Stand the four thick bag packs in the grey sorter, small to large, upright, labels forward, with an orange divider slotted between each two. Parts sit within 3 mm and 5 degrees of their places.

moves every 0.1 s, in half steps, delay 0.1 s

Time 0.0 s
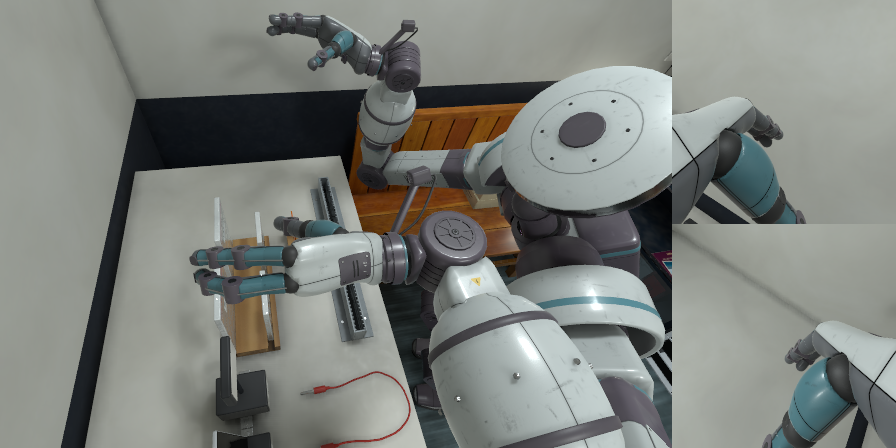C554 R486592431422489439440487579119t521486652i530630654m506630655e552714471 L480599314416536540553541575119t521513652i530370654m506370654e572596204

hold
R500496500t500503501i500497501m500496500
R500492500t500507501i500493501m500493500
R500490500t500510501i500490501m500490500
Rt500511500i500489500m500489500
Rt500510500i500490500m500489500
Rt500510500i500490500m500489500
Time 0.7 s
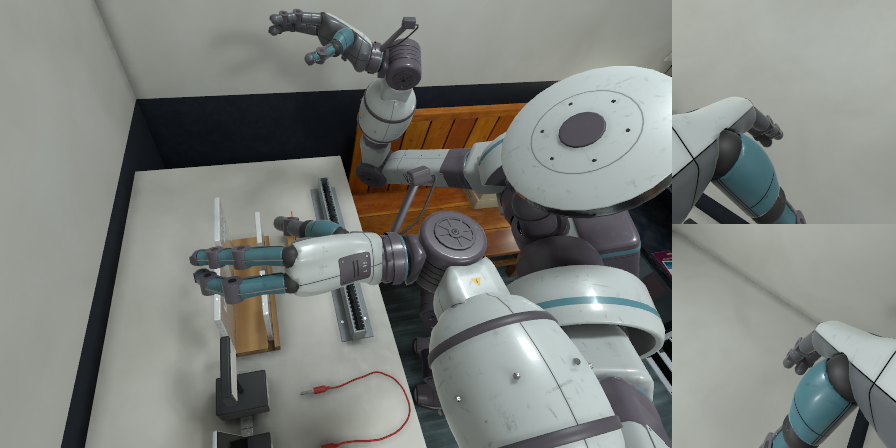C554 R486590431422489439440487579099t522498653i530617655m506618654e551712471 L480599314416536540553541575119t521513652i530370654m506370654e572596204

Rt500511500i500490500m500489500
Rt500512500i500489500m500489500
Rt500512500i500489500m500489500
Rt500511500i500489500m500489500 B495499502
Rt500510500i500489500m500488500 B485498508
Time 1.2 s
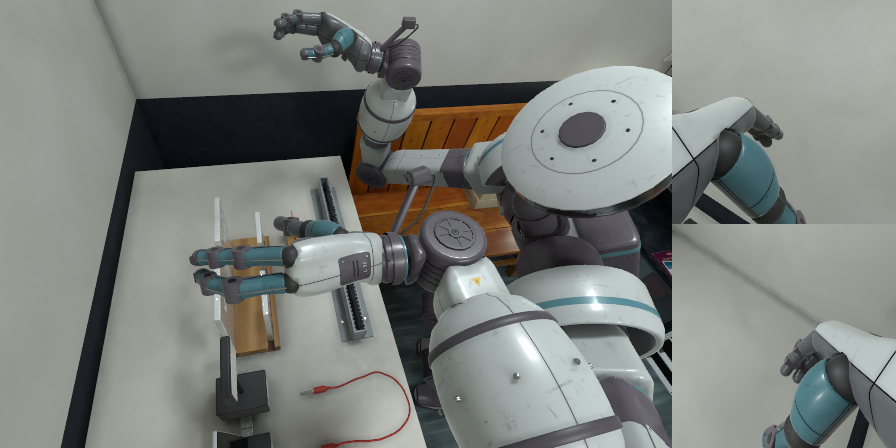C554 R486590431422489439440487579066t521515653i530601655m506601655e551712471 L479599314416536540553541575119t521513652i530370654m506370654e573596204

Rt500509500i500489500m500488500 B470496515
Rt500509500i500489500m500488500 B456495522
Rt500509500i500494500m500495500 B444493527
Rt500503500i500498500m500499500 B437492530
Rt501508498i500492498m500496499 B434491532
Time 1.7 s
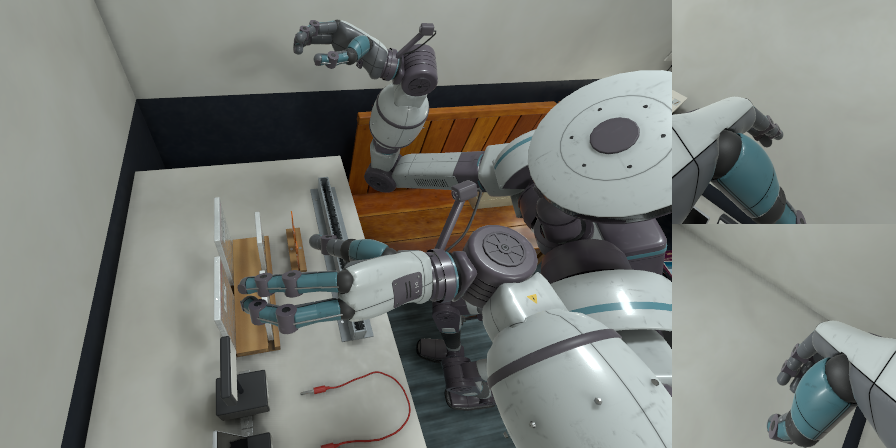C554 R500590420426489434435487575037t521529653i530586655m506586655e565713464 L501599303413536534548541578119t521513652i530370654m506370654e606596199

Rt500499500i500498500m500498500 B435491532
Rt500499500i500499500m500499500 B440491530
Rt500508499i500495499m500498499 B448493525
Rt500501500i500501500m500501500 B460495520
Rt500503500i500499500m500498500 B474497513
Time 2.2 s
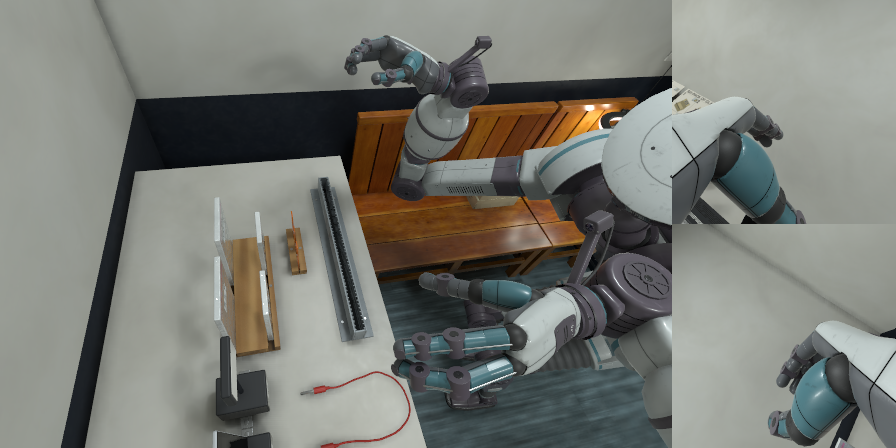C554 R526590406433489427428487568028t522533652i530580654m506584654e583713456 L539598290410536526540541582119t521513652i530370654m506370654e650596197

Rt499497501i500504501m500501501 B489498506
hold
Ri500502500
hold
hold
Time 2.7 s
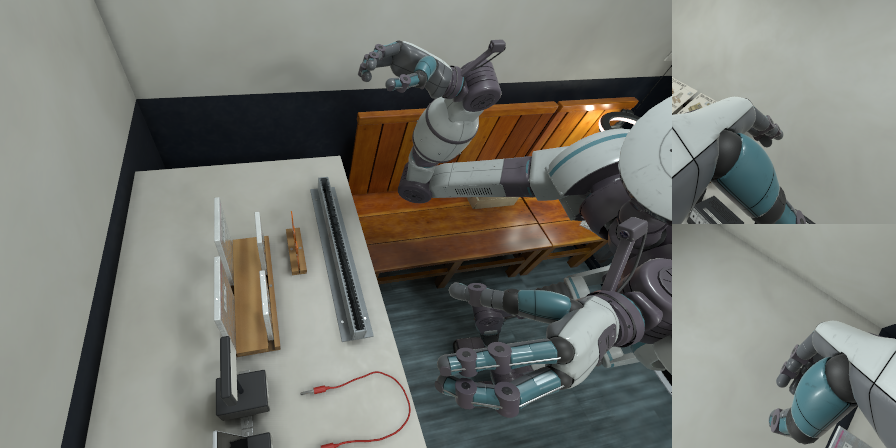C554 R527591405434489426427487567032t521532653i530584655m506584655e585713456 L542599288410536524538541583119t521514652i530370654m506370654e654596197

hold
hold
hold
hold
hold
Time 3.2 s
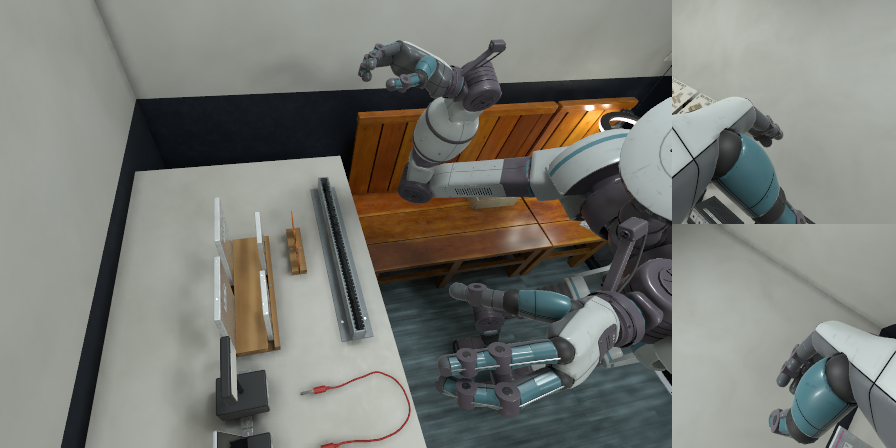C554 R528590404434489426427487567032t521532653i530584654m506584655e585712456 L543599288410536524538541583119t521514652i530370654m506370654e654596197

hold
E491497
E468488
E437476
E412467
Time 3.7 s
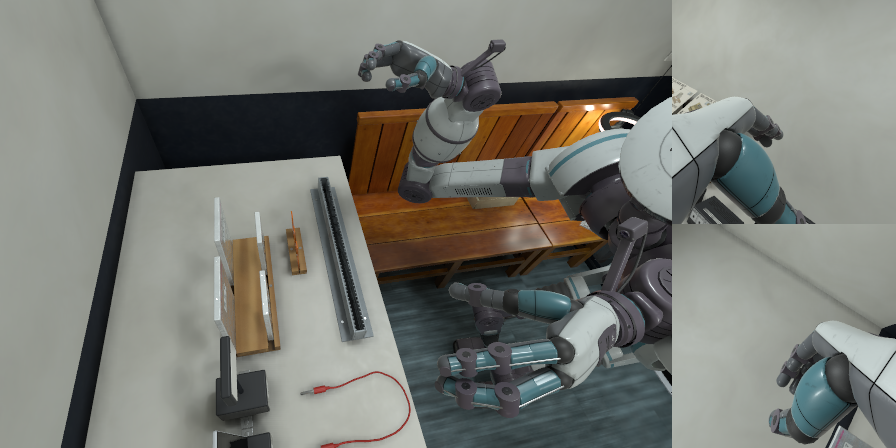C554 R528590404434489426427487567032t521532653i530584654m506584655e585712456 L543599288410536524538541583119t521514652i530370654m506370654e654596197

E407465
E425472
hold
hold
hold
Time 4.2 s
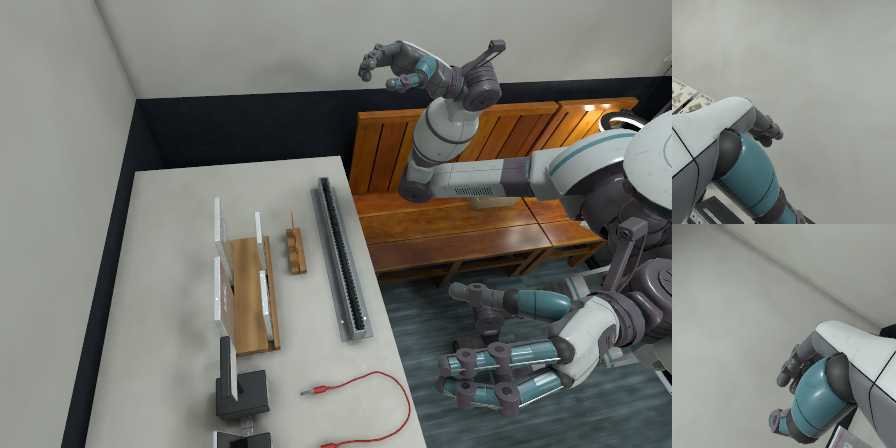C554 R528590404434489426427487567032t521532653i530584654m506584655e585712456 L543599288410536524538541583119t521514652i530370654m506370654e654596197

hold
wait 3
R500500498
R497500492502498500500
R494500483506498499500
R491502469510496497500
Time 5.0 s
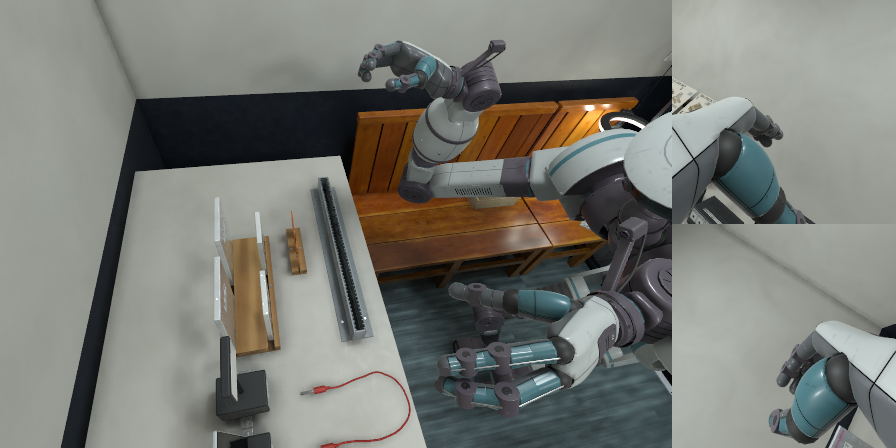C554 R528590403435489425426486566032t521532653i530584654m506584655e584712455 L543599288410536524538541583119t521514652i530370654m506370654e654596197

R489504453514494497500
R485506439519490494500
R484508427523488493500
R483510417529488493500
R482516407534486494500
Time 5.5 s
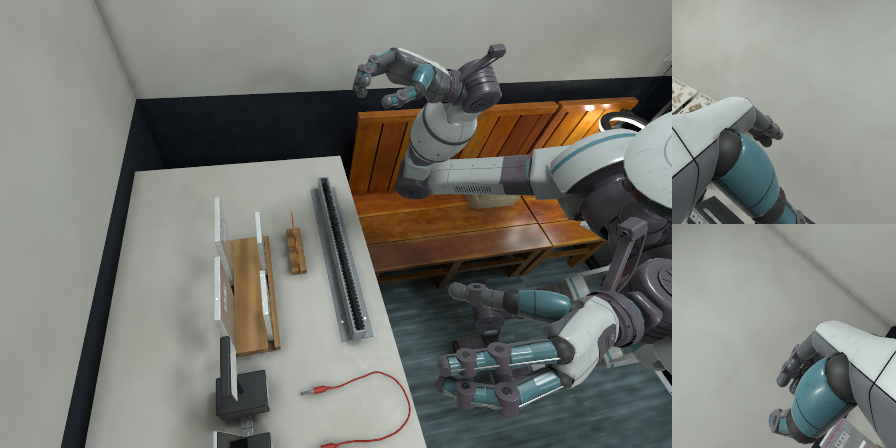C554 R525592389440504420421480558032t521532653i530584654m506584655e579704454 L543599288410536524538541583119t521514652i530370654m506370654e654596197

R483520399538486494500
R485528393541484492500e465440496
R486534391545484491500e466430500
R489542393551484493500e466426500
R491550394553484492500e467424495
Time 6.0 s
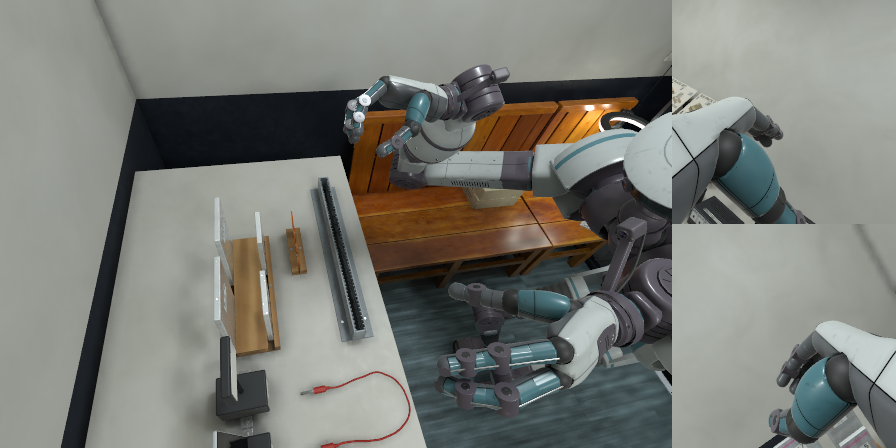C554 R522600363451535421414468539032t521532653i530584654m506584655e570690453 L543599288410536524538541583119t521514652i530370654m506370654e654596197

R491558400557484492500e467420495
R490564411559486492500e472416497
R490572423562486493500e476414497
R489574435562488493500e478412498
R487578451563490491500e480412498
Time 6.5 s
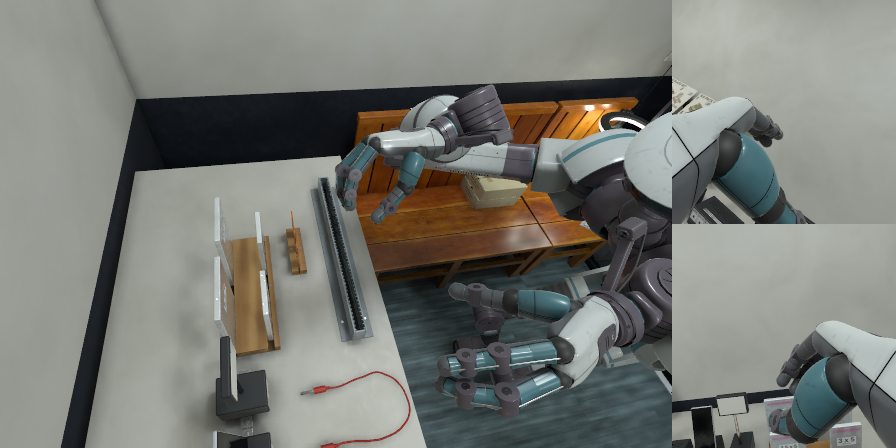C554 R520618341462573443409460510032t521532653i530584654m506584655e563669451 L543599288410536524538541583119t521514652i530370654m506370654e654596197

R482578468563492491500e484410498
R480576484561494491500e490412499
R480574500561494489500e494412499
R479568514559496490500e496418498
R477562527555498490500e500420500
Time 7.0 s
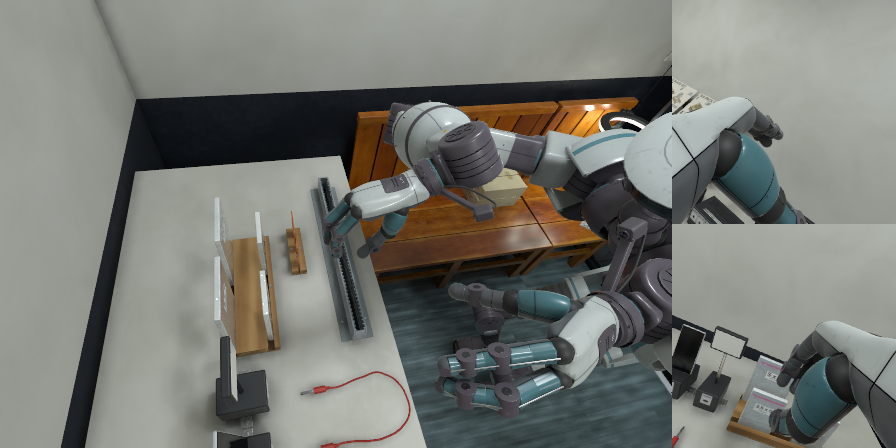C554 R516638337470595488406468485032t521532653i530584654m506584655e561648451 L543599288410536524538541583119t521514652i530370654m506370654e654596197

R474554537553502490500e502424502
R475542545549504491500e504426500
R477536551545504489500e506434501
R478528555541504490500e508438501
R478522557537504490500e510440503
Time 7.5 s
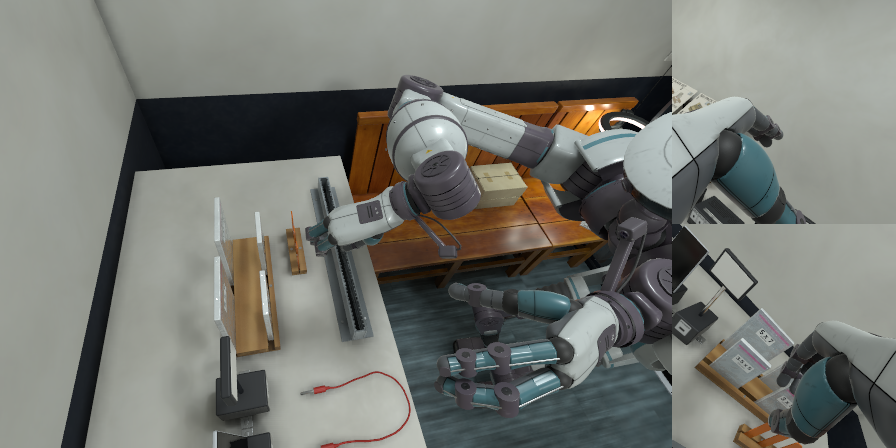C554 R510650349478593529404485476032t521532653i530584654m506584655e562630451 L543599288410536524538541583119t521514652i530370654m506370654e654596197

R482518554533506490500e510446503
R483510548527506493500e508456501
R486506542523506493500e508464501
R490506537519504494500e506474499
R493502529516504496500e506476501
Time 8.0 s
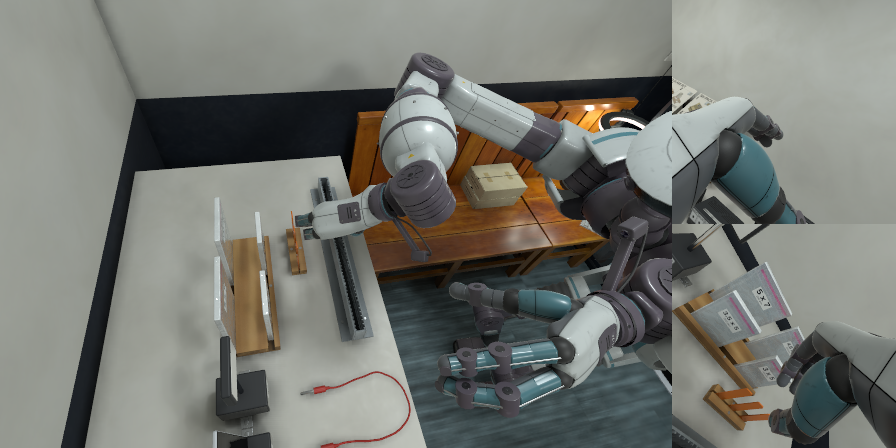C554 R506653363486583553402497479032t521532653i530584654m506584655e564620451 L543599288410536524538541583119t521514652i530370654m506370654e654596197

R494498519510502497500e504484500
R497500510e502494502
Re500500500
hold
hold
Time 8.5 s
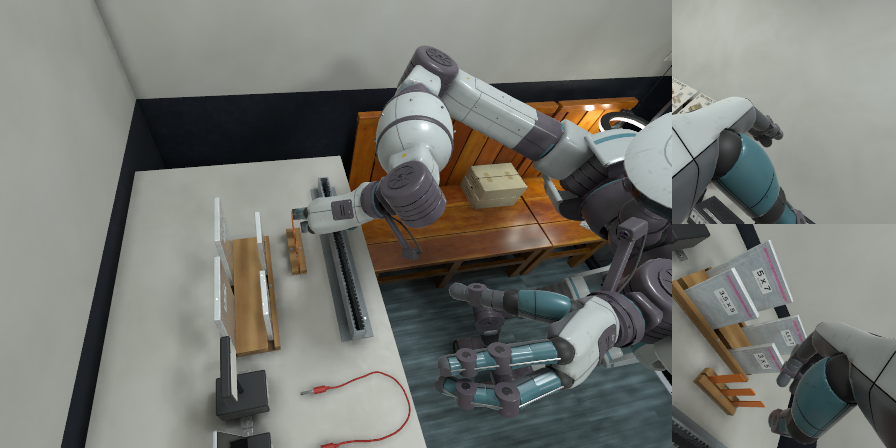C554 R505653367488580558402500480032t521532653i530584654m506584655e565618452 L543599288410536524538541583119t521514652i530370654m506370654e654595197

hold
R490516501e504488502
R478536502e504484498
R466560506e500502502
R458574506498500502500e492528497
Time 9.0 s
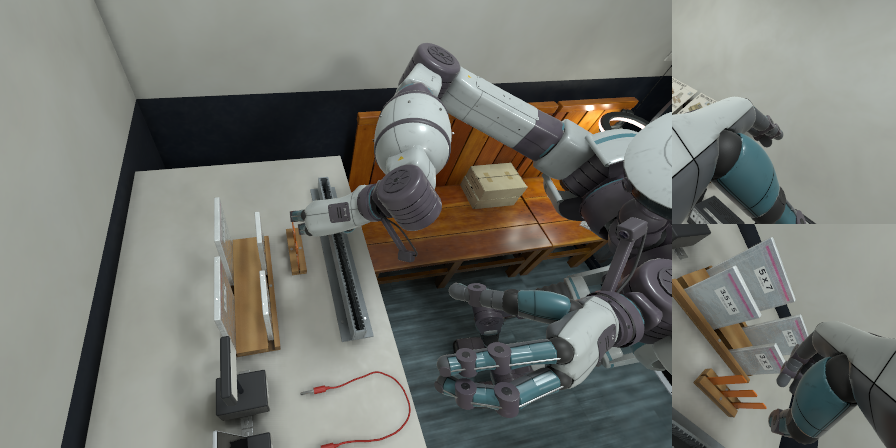C554 R502658367488580559402500480032t521532653i530584654m506584655e565617451 L543599288410536524538541583119t521514652i530370654m506370654e654596197

R455584509498502502500e490540501
R455578509
R464560506
R476542505
R488520503
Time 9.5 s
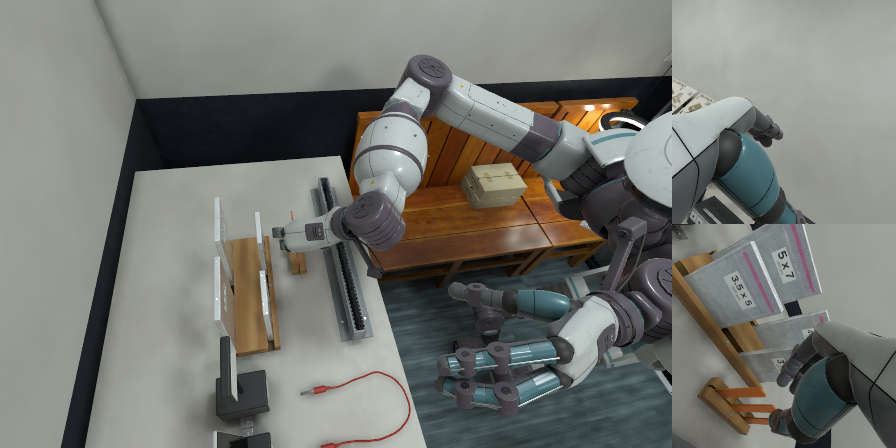C554 R492676369488580558402500481032t521532653i530584654m506584655e562625450 L543599288410536524538541583119t521514652i530370654m506370654e654596197

hold
R500500500
hold
hold
R502516500t500504500i500497500m500496500
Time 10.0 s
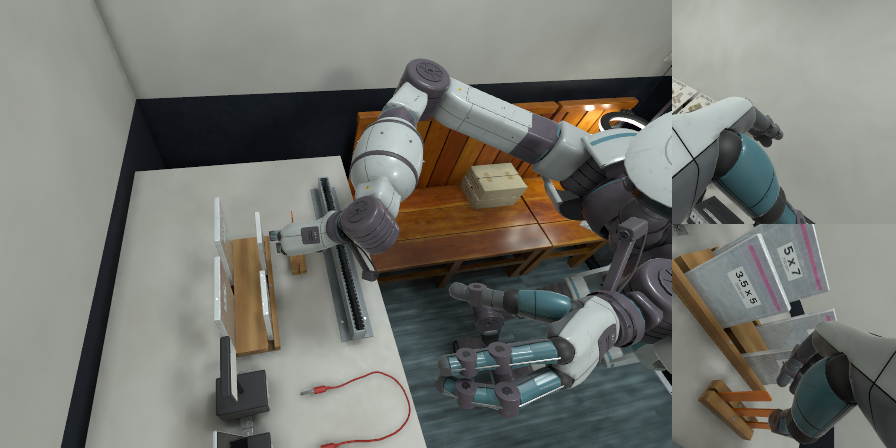C554 R491677369488581558402499481032t521532653i530584654m506584655e562626451 L543599288410536524538541583119t521514652i530370654m506370654e654596197

R502530502t500506500i500496500m500495500
R502544502500498500500i500496500m500495500
R500544502t500504500i500495500m500495500e498520504
R502540500t500504500i500496500m500495500e498514500
R500532500t500504500i500495500m500495500
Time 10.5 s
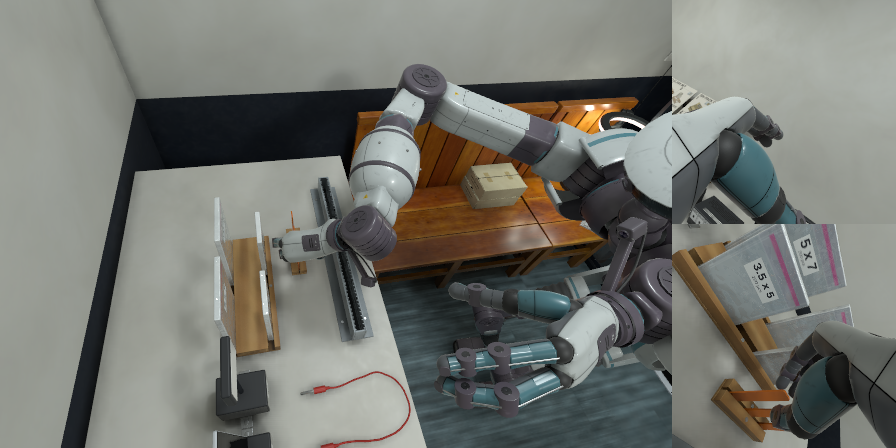C554 R491687369487581558402499480019t521538653i530578655m506577655e562631451 L543599288410536524538541583119t521514652i530370654m506370654e654596197

R500518498t500504500i500495500m500494500
R500508500t500504500i500495500m500494500
Rt500504500i500495500m500494500
Rt500504500i500495500m500494500
Rt500504500i500495500m500494500
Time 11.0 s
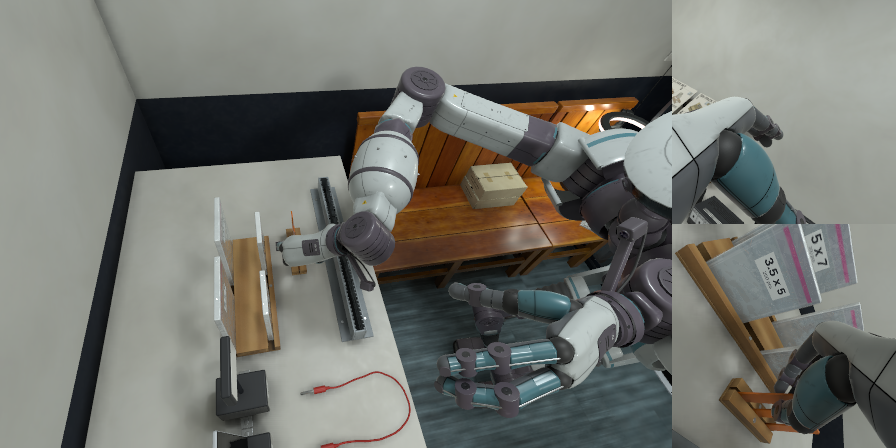C554 R491689369487581558402499480005t522544653i530571655m506568655e562632451 L543599288410536524538541583119t521514652i530370654m506370654e654596197

Rt500505500i500495500
Rt500501500i500498500m500499499
Rt500505498i500497499m500498498
Rt501511496i500495497m500496497
Rt501514495i500493496m500495497
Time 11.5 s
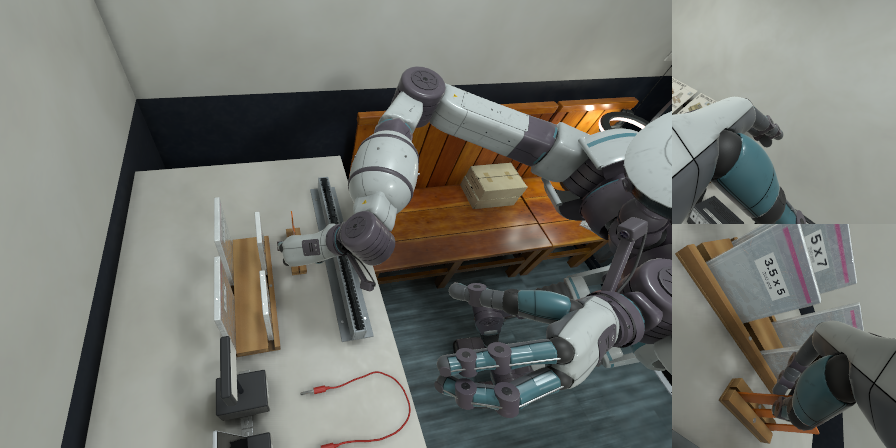C554 R491689369487581558402499480000t522547653i530567654m506566654e562632451 L543599288410536524538541583119t521514652i530370654m506370654e654596197

hold
R500488500i500492498m501494498
R500466500
R502436498e506464503
R506416497500496500500i499492497
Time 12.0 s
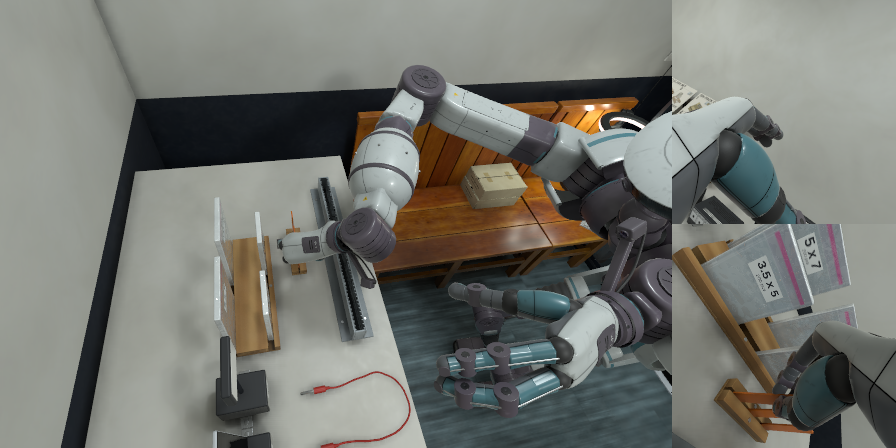C554 R491683369487581558402499480000t522548653i530566655m506565655e562629451 L543599288410536524538541583119t521514652i530370654m506370654e654596197

R513424493500486500500
R523456488500474500500
R531488485500464500500
R533502484500460500500e521500546
R533502484500460500500e523498548
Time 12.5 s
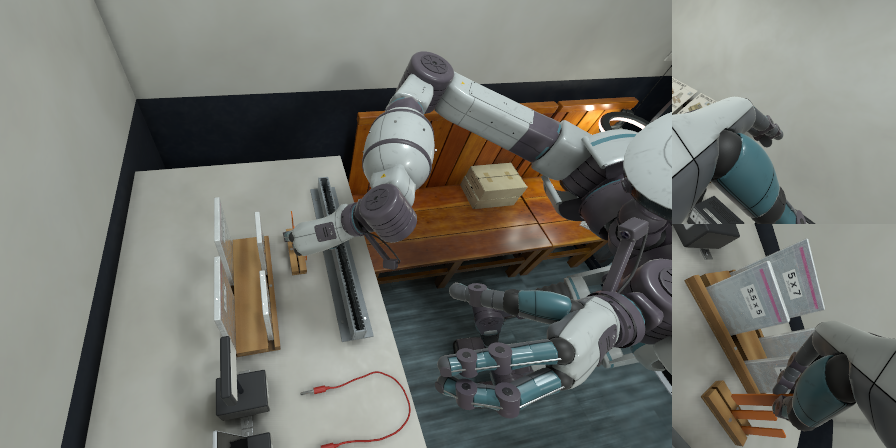C554 R496673366474580554409499458000t522547653i530566654m506565655e566624458 L543599288410536524538541583119t521514652i530370654m506370654e654596197

R533502484498460500500
R532502482498460498500
R532504482498460498500
R530502483498460500500
R533504484498460500500e525510544
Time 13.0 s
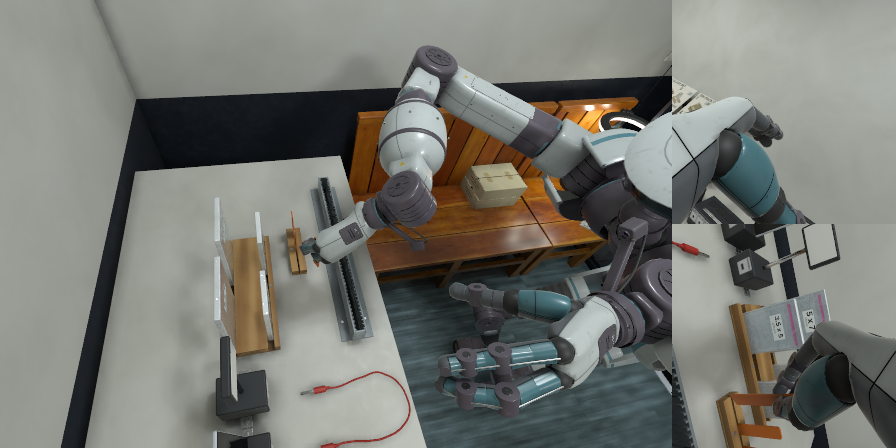C554 R504673361457580541429498430000t522547653i530566654m506565655e571626469 L543599288410536524538541583119t521514652i530370654m506370654e654596197

R533504486500460500500e524506540
R533502484498460498500e527504541
R531504485498460498500
R529502485498460498500
R531506485500458500500
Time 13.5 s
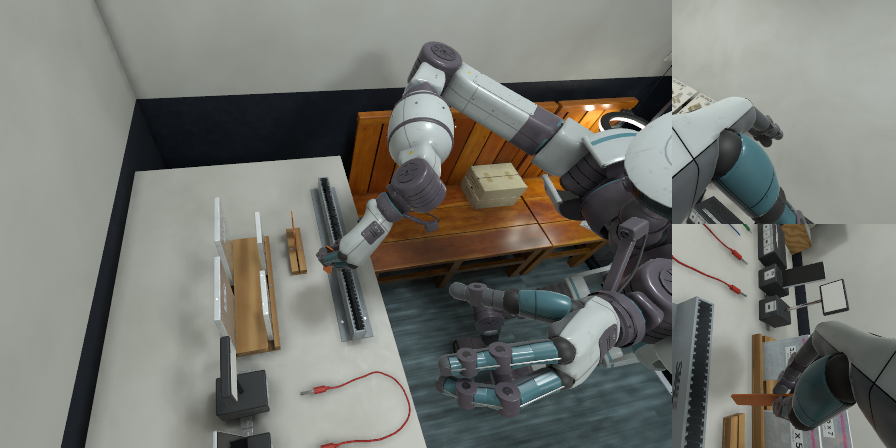C554 R511673356445580524457498410000t522547653i530566654m506565655e577628478 L543599288410536524538541583119t521514652i530370654m506370654e654596197

R531502485498458500500
R531502485498458498500
R529504485498460498500e521500526
R529504485500460498500e516498518
R529504485500460498500e516498520
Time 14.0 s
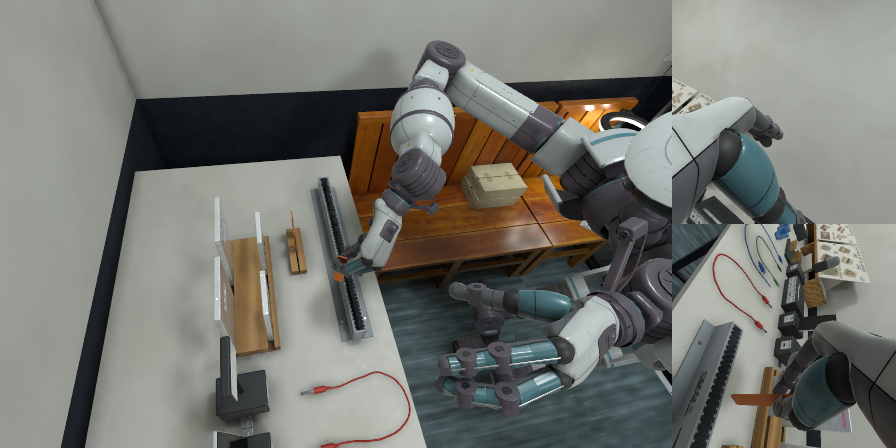C554 R519674352440580504490498400000t522547653i530566654m506565655e582629485 L543599288410536524538541583119t521514652i530370654m506370654e654596197

R529502485500460498500
R525500485498462498500
R521504488498466498500
R515502490498474498500
R509502493498484500500
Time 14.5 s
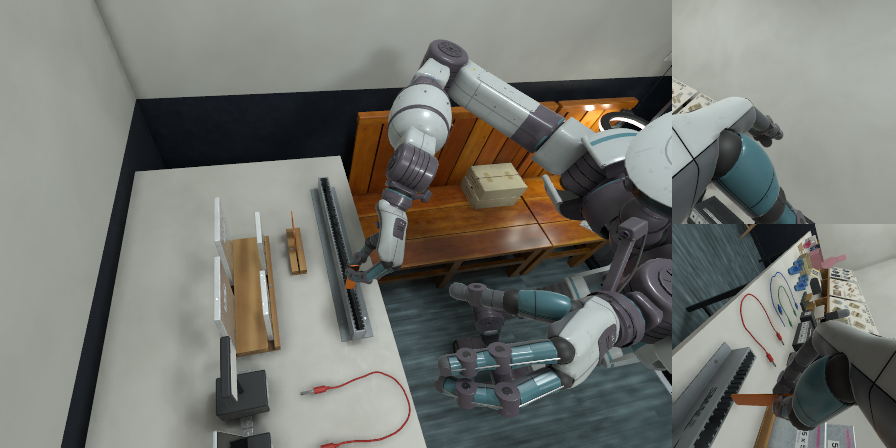C554 R525674348441580486520497402000t522547653i530566654m506565655e584631488 L543599288410536524538541583119t521514652i530370654m506370654e654596197

hold
hold
hold
R502502502502496498500
R502504502502494500500
R500504502502492500500
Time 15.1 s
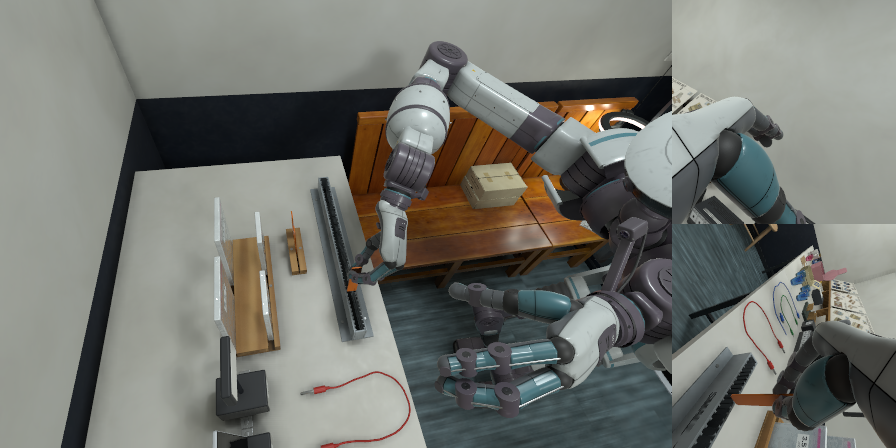C554 R526674347442580483524497403000t522547653i530566654m506565655e584632488 L543599288410536524538541583119t521514652i530370654m506370654e654596197

R500506502502494500500
R500514502
R500526500e500504502
R500542500
R500550500
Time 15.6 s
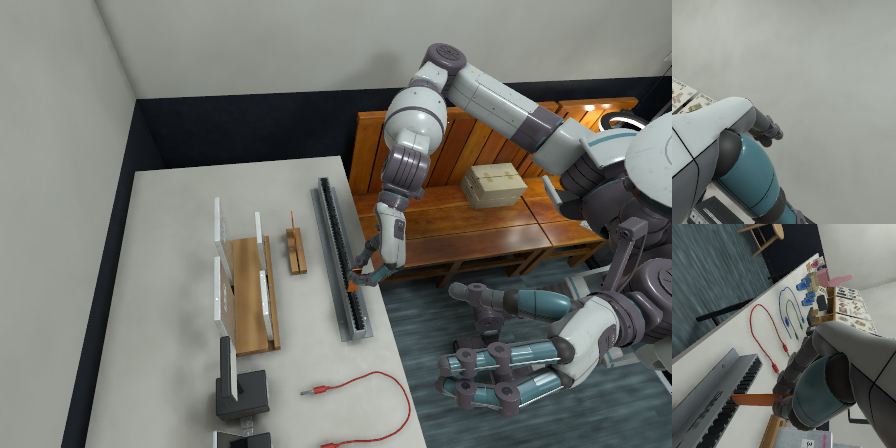C554 R526678348443580482527498404000t522547653i530566654m506565655e584633488 L543599288410536524538541583119t521514652i530370654m506370654e654596197

R500554500
R500546500
R502528500
R502510500
hold
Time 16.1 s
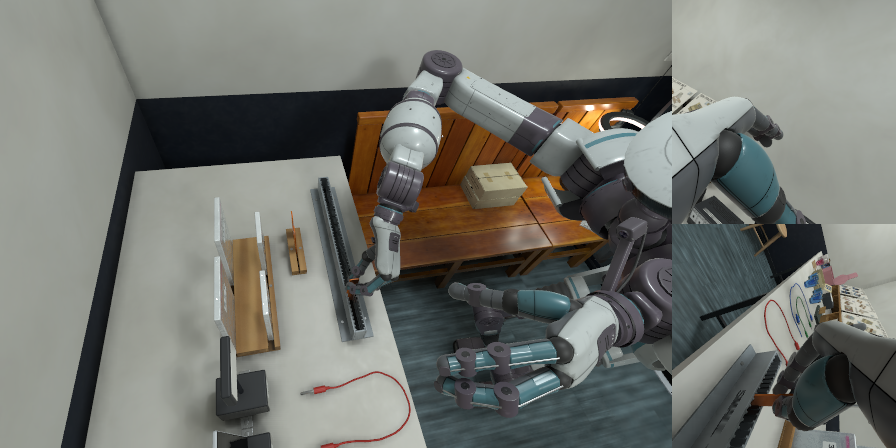C554 R526688347443580482527498404000t522547653i530566654m506565655e583638488 L543599288410536524538541583119t521514652i530370654m506370654e654596197

hold
R500500500
Rt501506498i500496498m500497498
R500502500t501500500i500499500m500499500
R500504500t500499500i500501500m500501500
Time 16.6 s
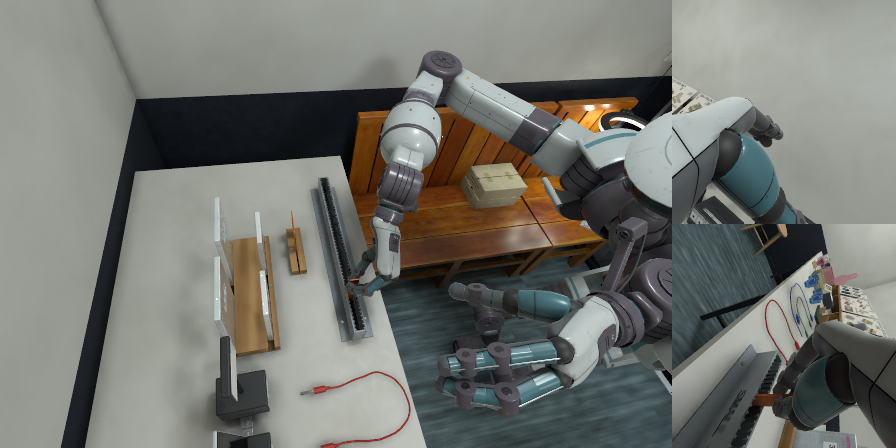C554 R526689347443580482527498404000t522547653i530567654m506565654e583638488 L543599288410536524538541583119t521514652i530370654m506370654e654596197

hold
Rt500499500i500501500m500502500
Ri500502500m500502500
Rt500495500i500506500m500505500
Rt500492500i500509500m500511500
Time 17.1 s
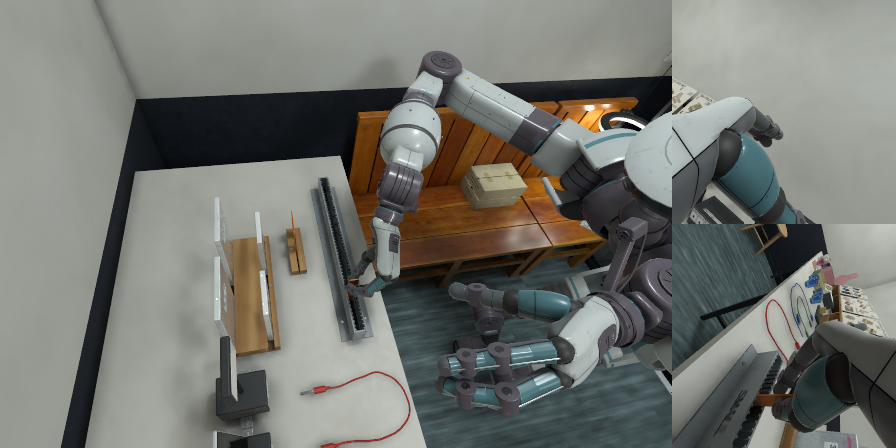C554 R526689348443580482527498404003t522545653i530569655m506567655e583639488 L543599288410536524538541583119t521514652i530370654m506370654e654596197

Rt500489500i500511500m500513500
Rt500488500i500511500m500513500
Rt500493500i500508500
Rt500497500
R500496500
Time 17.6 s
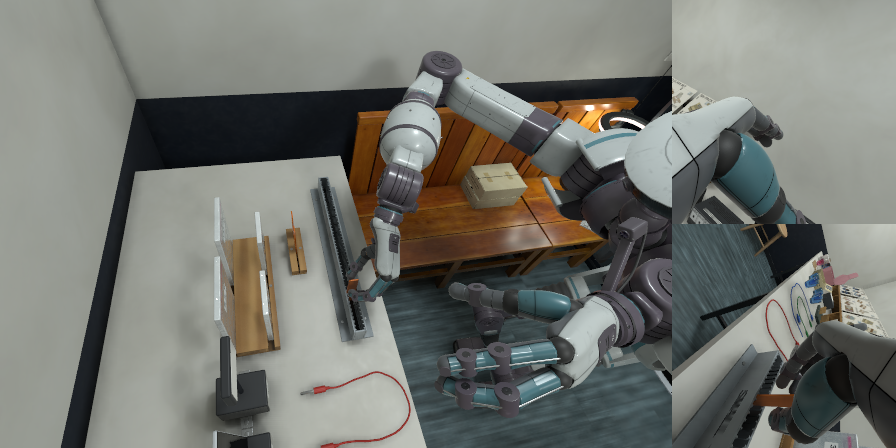C554 R526689347443580482527498404032t522531653i530583654m506584655e583639488 L543599288410536524538541583119t521514652i530370654m506370654e654596197

R500476500e502482502
R500452500e502474500
R496428502500506500500e504462500
R491426507500512500500e506460501
R480448516500524500500
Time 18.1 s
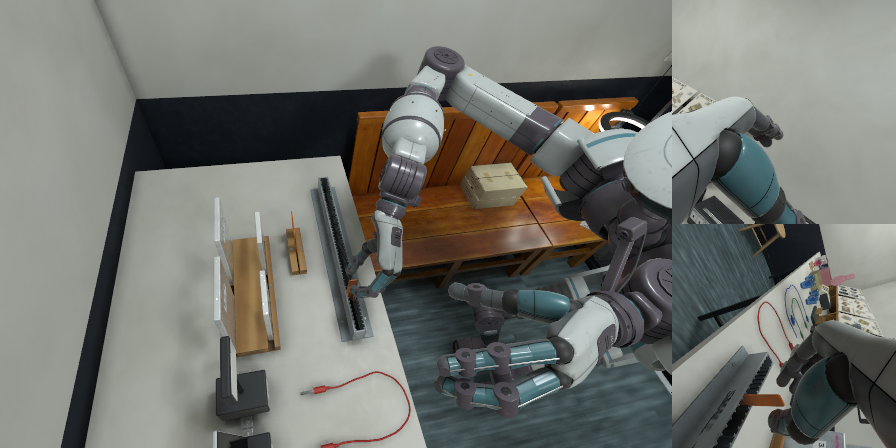C554 R525679348442580483525498403033t522531653i530584655m506584655e584632488 L543599288410536524538541583119t521514652i530370654m506370654e654596197

R472482521500534500500
R469502525500540500500
R469502525500542500500
R471502525500542500500
R470502523500542500500
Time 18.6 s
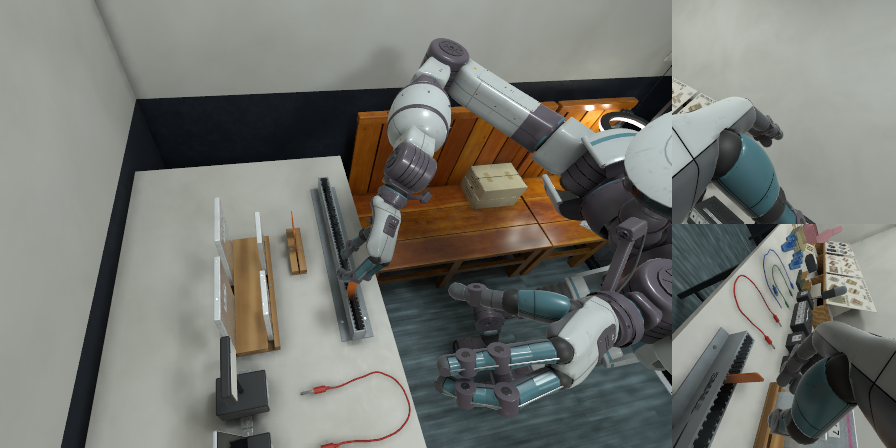C554 R518675354441581501495498400033t522531653i530584655m506584655e584630487 L543599288410536524538541583119t521514652i530370654m506370654e654596197

R468502523500540500500e488494485
R467502526500540500500
R467502526502542500500
R469504525502542500500
R468502523502542502500
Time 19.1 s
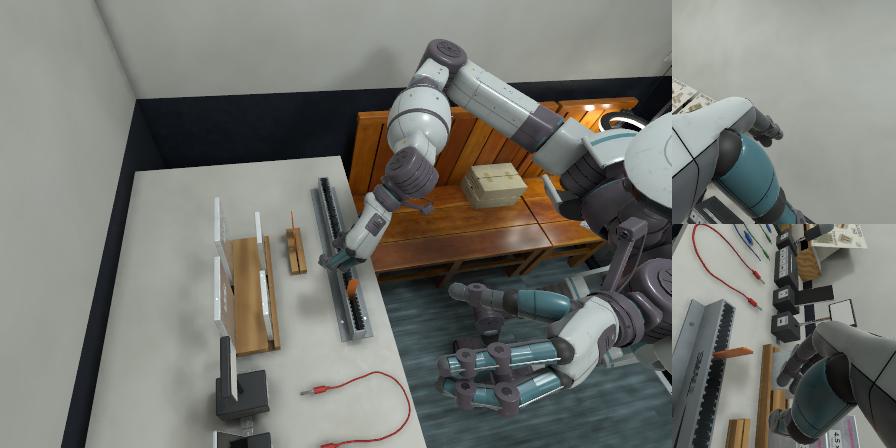C554 R510675361446581521461498408033t522531653i530584655m506584655e580629483 L543599288410536524538541583119t521514652i530370654m506370654e654596197

R467502526500540502500e481494474
R467502526500540500500e481492474
R467502526500540500500e481490472
R467502526502542500500
R467504526502542500500
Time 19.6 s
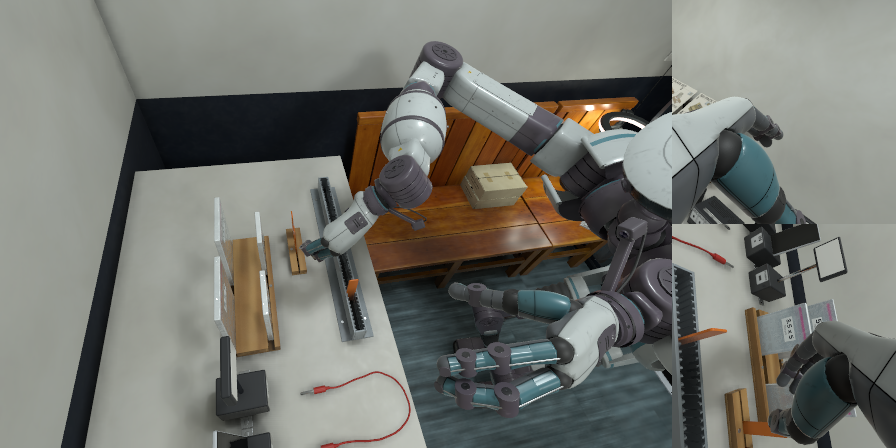C554 R502676368457582538432498427033t522531653i530584655m506584655e576627476 L543599288410536524538541583119t521514652i530370654m506370654e654595197

R465506526502542500500
R465504526502540500500
R465502526502540500500e478490462
R465502526502540500500
R467500526502540500500
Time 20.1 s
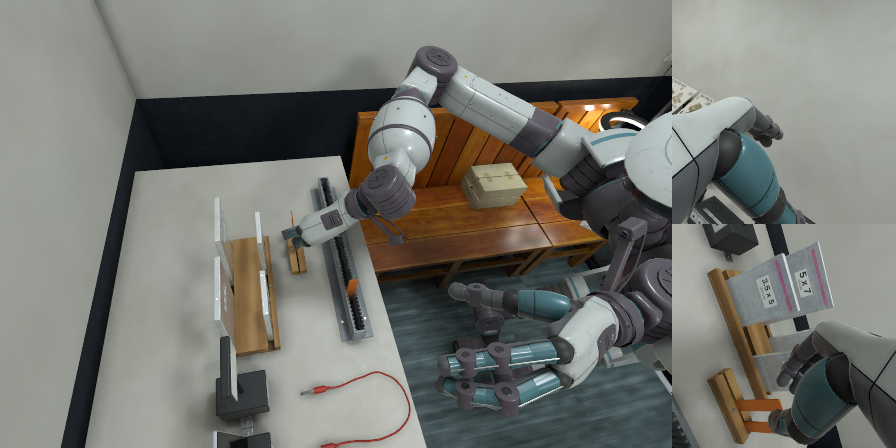C554 R494677376473582550411499455033t522531653i530584655m506584655e570626468 L543599288410536524538541583119t521514652i530370654m506370654e654596197

R471502525502536500500
R476502519500528500500
R481502514500520500500
R491502507
R498502502502504500500
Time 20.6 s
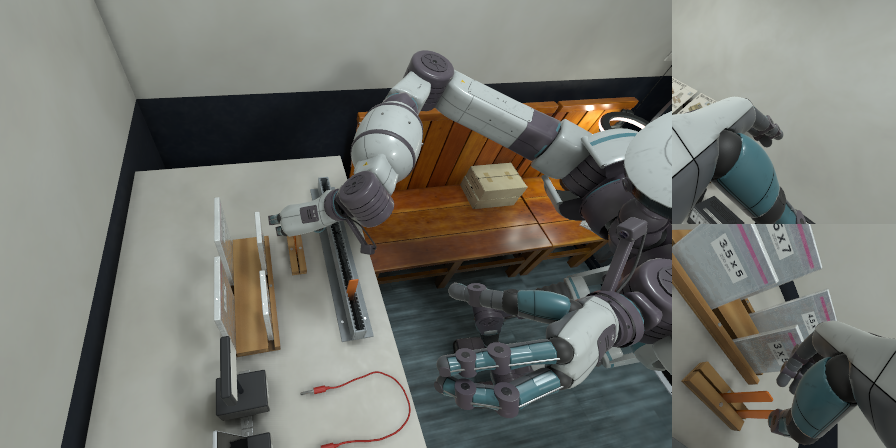C554 R489677381488582555402499479033t522531653i530584655m506584655e567627462 L543599288410536524538541583119t521514652i530370654m506370654e654596197

hold
hold
hold
R500514500t500504500i500497500m500496500e500500500
R500530502500500502500t500506500i500495500m500495500e500508504
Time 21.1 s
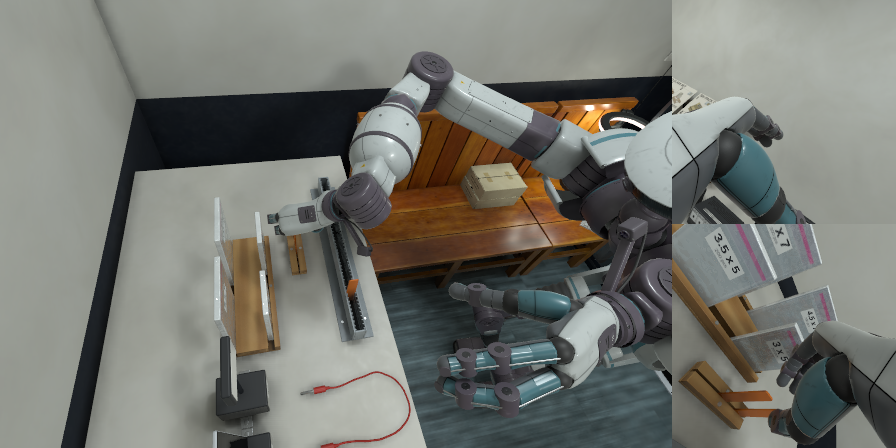C554 R489678381488582556402500479032t522532653i530584655m506584655e567627461 L543599288410536524538541583119t521514652i530370654m506370654e654596197

R500542502m500495500e498518502
R500546502t500504500i500495500m500495500e498522504
R500540500t500504500i500495500m500495500e498518502
R502532500i500495500m500495500
R500516498t499504500i500495500m500494500
